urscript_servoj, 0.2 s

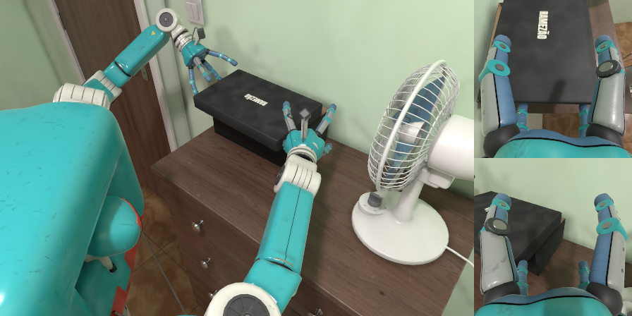R joints 79 -2 -67 57 93 -6 111, 509 296 197, 29 95 -11, 68 -28 -68, 126, tips 0 -73 123, 72 0 123, 0 72 123, -72 0 123. L joints -25 62 57 102 -67 92 -97, 288 563 197, 57 -53 -63, -21 -83 51, 126, tips 0 73 123, 73 0 123, 0 -72 123, -73 0 123. Torso joints 527. Camera 345 -348 673, -1 76 -65, 100 -4 -6
servoj([1.3874, -0.0269, -1.1706, 0.9881, 1.6277, -0.1008, 1.9443]) # right
rq_move(0) # right
set_thumb([0.000, -0.073, 0.123]) # right
set_index([0.072, 0.000, 0.123]) # right
set_middle([0.000, 0.072, 0.123]) # right
set_ring([-0.072, 0.000, 0.123]) # right
servoj([-0.4385, 1.0871, 0.9959, 1.7819, -1.1673, 1.6047, -1.6974]) # left
rq_move(0) # left
set_thumb([0.000, 0.073, 0.123]) # left
set_index([0.073, 0.000, 0.123]) # left
set_middle([0.000, -0.072, 0.123]) # left
set_ring([-0.073, 0.000, 0.123]) # left
set_torso([0.527])

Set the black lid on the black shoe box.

servoj([1.4227, -0.0275, -1.2342, 0.9778, 1.8788, -0.0461, 1.7816]) # right
set_ring([-0.078, 0.000, 0.121]) # right
servoj([-0.4344, 1.0766, 0.9919, 1.7905, -1.1648, 1.5899, -1.6911]) # left
rq_move(19) # left
set_thumb([0.000, 0.072, 0.123]) # left
set_middle([0.000, -0.066, 0.126]) # left
set_ring([-0.060, 0.000, 0.127]) # left
